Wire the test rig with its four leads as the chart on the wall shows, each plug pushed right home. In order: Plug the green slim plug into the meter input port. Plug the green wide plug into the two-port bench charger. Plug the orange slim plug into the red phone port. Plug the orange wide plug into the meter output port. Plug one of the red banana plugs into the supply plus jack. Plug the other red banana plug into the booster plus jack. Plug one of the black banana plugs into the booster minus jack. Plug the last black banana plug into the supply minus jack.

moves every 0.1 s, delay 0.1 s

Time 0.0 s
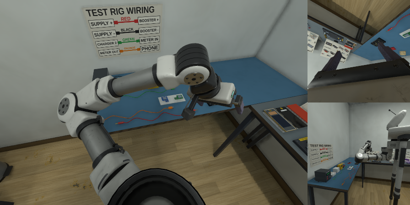C548 R556581318560577519431539561110e441579313

hold
R500497500
R500490500e500490500
R500482500e500482500
R500477500e500478500
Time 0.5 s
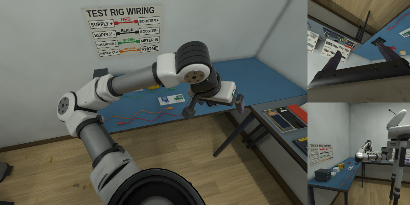C548 R556580318560577519431539561110e441578313

R500478500e500479500
R500484500e499483499
R500493500
hold
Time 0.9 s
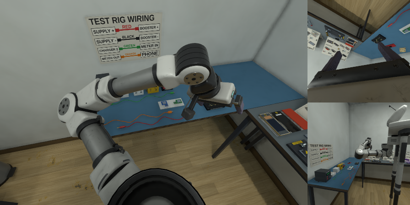C548 R556582318560577519431539561110e441580313

R500500500
hold
hold
hold
B502498501
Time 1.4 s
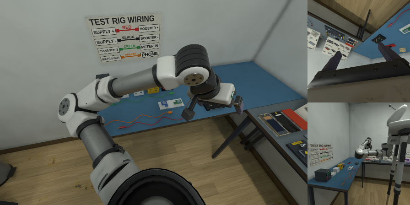C548 R556582318560577519431539561110e441580313

B506493504
B511487508
B517481511
B521476514
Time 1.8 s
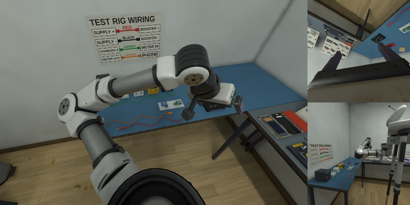C548 R556582318560577519431539561110e442580314

B525471517
B528468519
B532464521
B534462523
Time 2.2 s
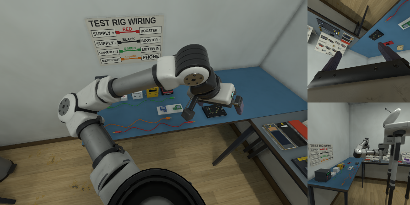C548 R556582318560577519431539561110e441580313

B536460525
B537459525
B537458525
B537458525
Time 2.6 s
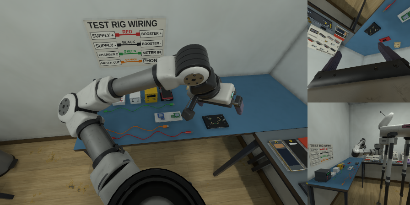C548 R556582318560577519431539561110e442580314

B536460524
B535462523
B532464521
B529467520
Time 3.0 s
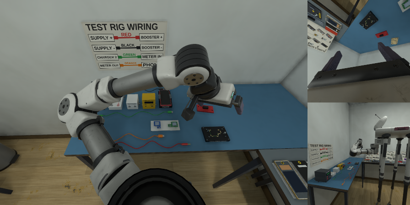C548 R556582318560578518431539561110e441580313

B525471517
B521475515
B517480512
B513486509
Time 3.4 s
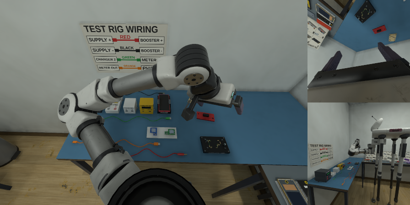C548 R556582318560578518431539561110e441580313

B508492505
hold
hold
hold
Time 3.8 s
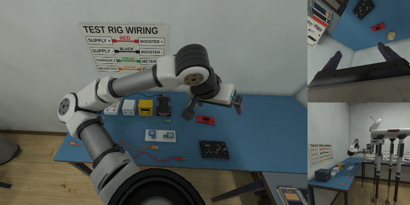C548 R556582318560578518431539561110e441580313

hold
hold
hold
R501500498
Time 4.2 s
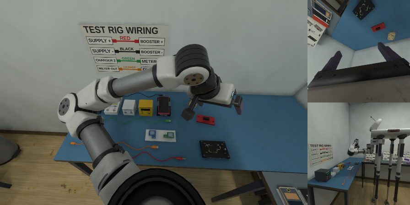C548 R556582318560578519431539561110e441580313

R503499495498501499500e500500501
R506498491495503497500e500500500
R509497487493504495500e499500499
R512496482491505494500e498498499
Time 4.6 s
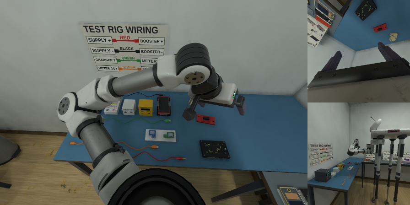C548 R557581316562577515433542561110e441579313

R514494477489506492500e498498499
R515490473486506490500e499498498
R516486471483506489500e498498499
R517481469481506488500e498497499
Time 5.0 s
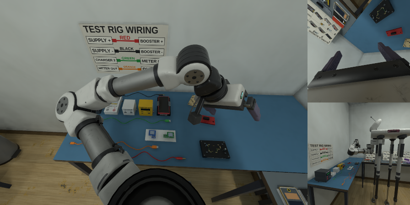C548 R564578304572569494445562556110e440578312

R518475469478505486500e498499499
R517469471475504484500e498499498
R516463475473502483500
R516457481470500483500
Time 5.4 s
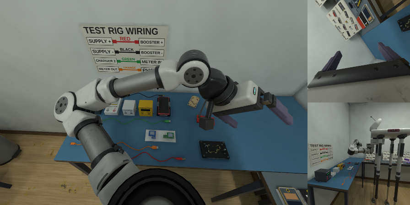C548 R570569293582550472461584538110e440578312

R515452490468497483500
R514449502466494483500
R512449514464491483500
R510452528462488484500e486475489
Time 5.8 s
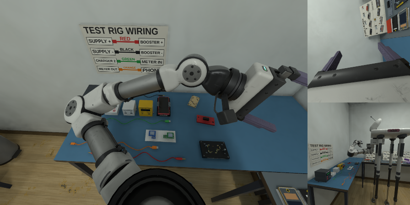C548 R577547289592508462486598487110e443586315

R508459543460485486500
R506469557460481489500
R503482564460480491500e492479491
R500498567461478495500e496486494
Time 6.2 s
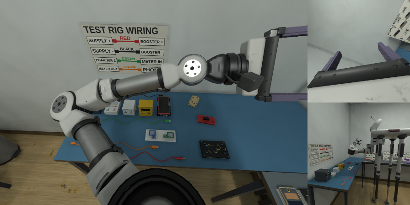C548 R581531305596477484509580440110e439576311

R497513564462478499500e499492497
R496531564460477504500e500495499
R496543551464480508500e501493500
R495548534468483511500e502492501
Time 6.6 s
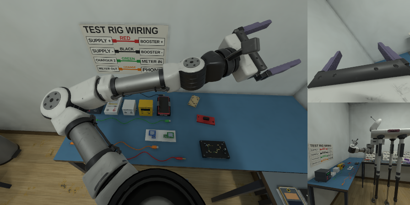C548 R580538334593482532536532412110e437571309

R493554523470486514500e502493501
R490559514471488516500e501492500
R484562509471488518500e500491499
R474566509470486519500e498490496
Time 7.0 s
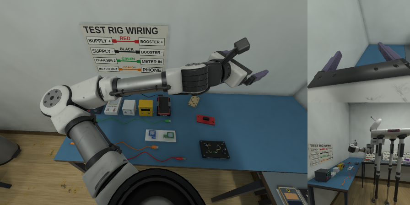C548 R577558343586513549549505413110e438569309

R456570515467480520500e493490491
R433571526465470518500e487491484
R409567537465460515500
R390558542468451511500
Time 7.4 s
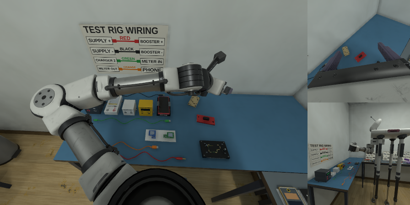C548 R554591352555564554579482442110e432566303

R381548537473447508500e477496468
R382539526480448507500e478496467
R389531515485452506500e482497469
R399525505488456505500e485499472
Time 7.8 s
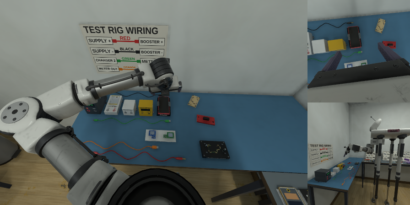C548 R505611366507588548597483518110e423566289

R410521496491461505500e488497474
R423516491493467505500
R436512489495472505500
R450509489496477504500
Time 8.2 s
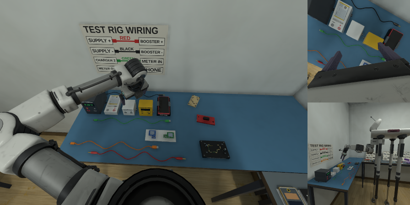C548 R473618364482593533578493562110e419565280

R464506490497484503500
R477504493498490502500
R489502497499495502500
R497500500500498501500
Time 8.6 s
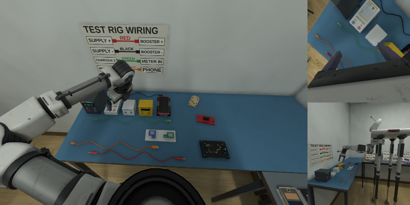C548 R455622360470593522559500581110e417566275

hold
hold
R500500500
R495504500500500500460
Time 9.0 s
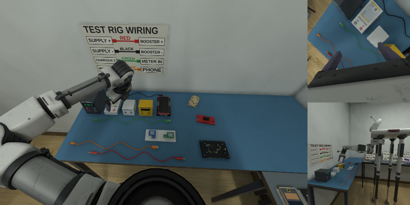C548 R455622360470593522558500581110e417566275

R487510501501498501460
R477517503502495503460e498504495
R468523504504491506500
R462526504505488508500
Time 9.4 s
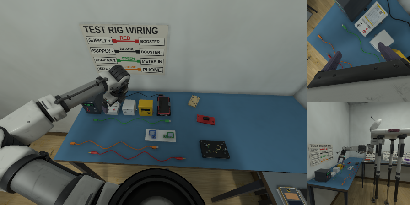C548 R448627361466591522554500584104e416567274

R459528503505486509460
R458528503504486510460e500511503
R459528503504486510460e501509505
R459528503504486510460e502512508
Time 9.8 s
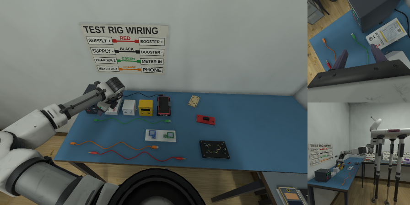C548 R428640363448583518533500594054e416573274

R460528503503486510470
R465527502502487509500
R473528501502489508500
R483523501501492507500e505514512
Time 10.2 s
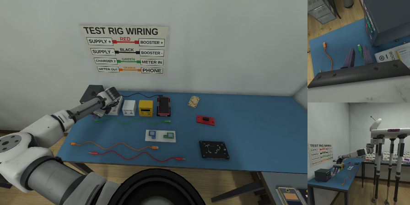C548 R413654364435575510515500599024e417582278

R493517501e503508507
R498510501e501505502
R500506500e500501500
R500504500
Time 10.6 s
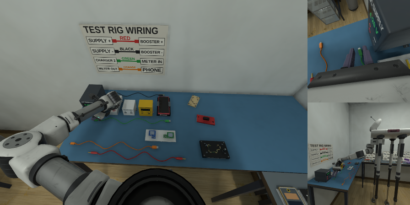C548 R411658364432573508512500599024e418583280

hold
hold
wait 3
R501505499
R502511499
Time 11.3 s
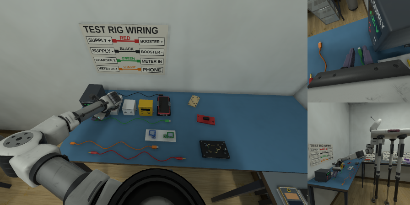C548 R411658364432573508512500599024e418583281

R502513499
R501511500
R500508500
R500505500
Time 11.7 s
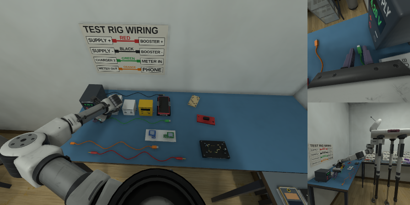C548 R412663364432573508512500599024e418586281

hold
hold
R500500500501499500475
hold
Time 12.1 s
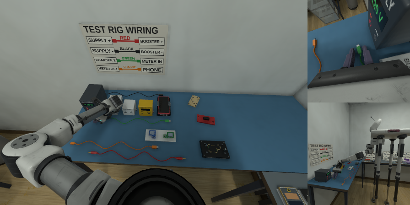C548 R412664364432573508511500599024e419587281

R500500500500500500500
hold
hold
hold
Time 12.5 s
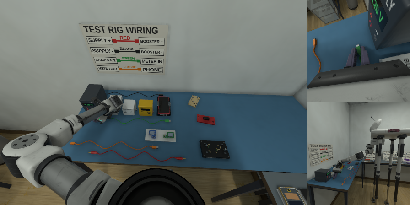C548 R412664364432573508511500599011e419587281

hold
hold
R502490499500501500500
R506480498500503500500e497484496
R513477496500509500500
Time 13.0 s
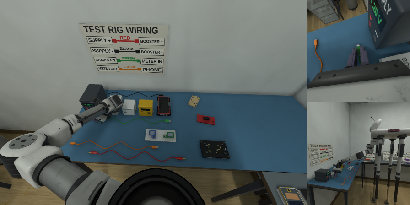C548 R413660363432573509513500599011e418584280

R519480495500515500500
R523484494500518500500
R525487493500519499500
R527489493500519499500e495484483
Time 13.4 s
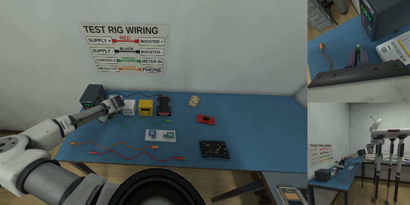C548 R422653361437573526537499593011e415578273

R527490492500519500500
R528490492500519500500
R528490492499519500500
R529490493499519499500e498485486
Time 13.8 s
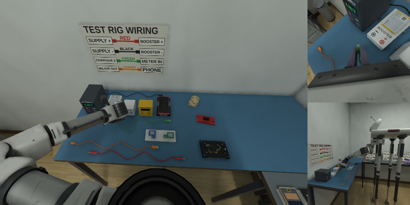C548 R434648357446573542562500579011e413572266

R529492493500519499500e500486488
R530495495500519499500e500490490
R531499498500519500500e499494493
R531503502500519500500e500498499
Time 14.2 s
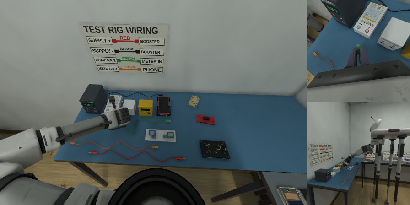C548 R447646355461573555581500558011e413567262

R532507505500519499500e500500502
R532507507500519499500e501501505
R532506508500519500500e501501507
R532505508500519500500e501499508
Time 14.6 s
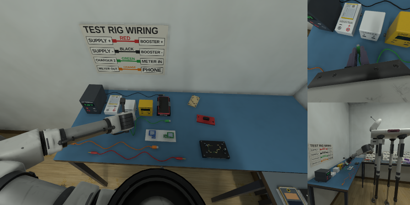C548 R459648357475573563593500536011e413567263

R532506507500519499500e503499510
R531509506500519499500
R529512506500519499500
R525513505500517500500
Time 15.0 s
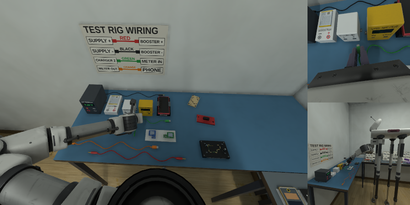C548 R474652361497574568600499505011e414568268

R521514503500514500500
R516512503500508500500
R510510502e502506510
R507507501e502506508
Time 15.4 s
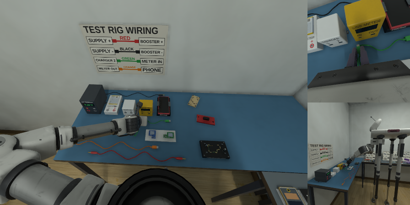C548 R481657362506574567600500492011e415571272

R504504501500500500500
R502502500
hold
hold
hold
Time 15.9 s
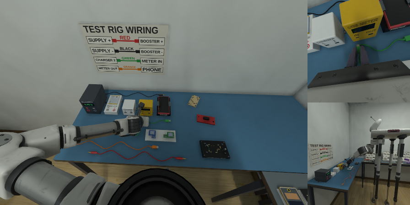C548 R483658362506574567600500492011e415572273

hold
R501500502
R501499504
R502498505501500499500
R502497505
R501498505501500500500
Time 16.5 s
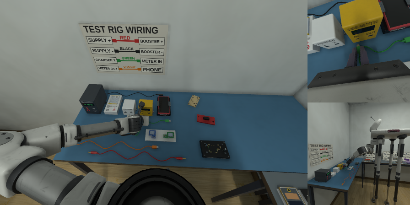C548 R483658363506573568600499492011e416573274

R501498505501500500500
R501499505
R500499505501500500500
R500500505
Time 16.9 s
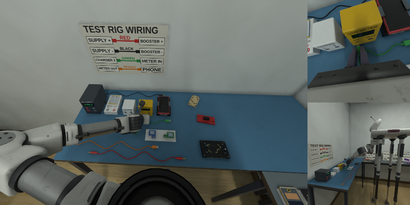C548 R484657366506572569600499492011e416573275

R501501505
R501501505
R500500505
R500500505
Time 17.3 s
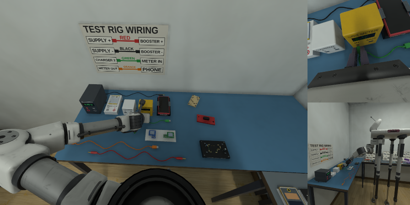C548 R484657367506572569600499492011e416574276

R500500506
R500500508
R500500508
R501500509
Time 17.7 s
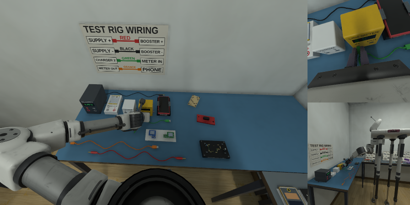C548 R484657369506573568600499492011e417573278

R501500508
R500500509
hold
hold
